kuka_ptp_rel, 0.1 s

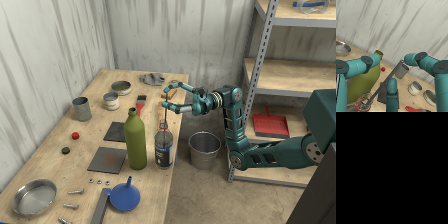R joints -45 37 125 86 -89 72, 251 474 341, -2 100 0, 100 2 0, 44, tips 0 -30 152, 26 15 152, -27 15 153. Torso joints 620. Camera -454 365 820, 79 12 -60, 15 -99 0

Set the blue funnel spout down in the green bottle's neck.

PTP_REL {A1 0.09, A2 -0.11, A3 0.11, A4 0.08, A5 -0.03, A6 0.00}
GRIP(44.7)
